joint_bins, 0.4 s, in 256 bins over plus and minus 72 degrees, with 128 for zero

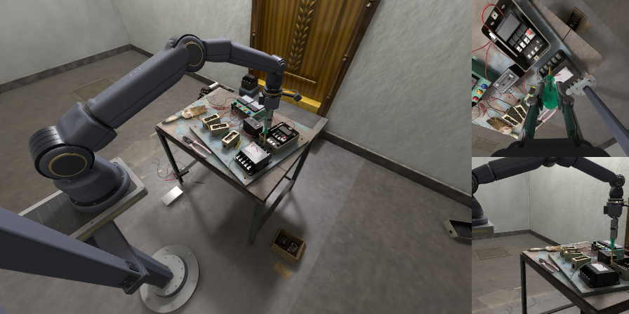R joints 4 67 -16 48 15 66 34, 692 -106 231, 1 -2 -100, -77 -64 1, 20. Camera 166 -408 721, 47 43 -77, 68 -74 0

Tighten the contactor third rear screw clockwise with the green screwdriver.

124 131 116 124 140 133 198 2
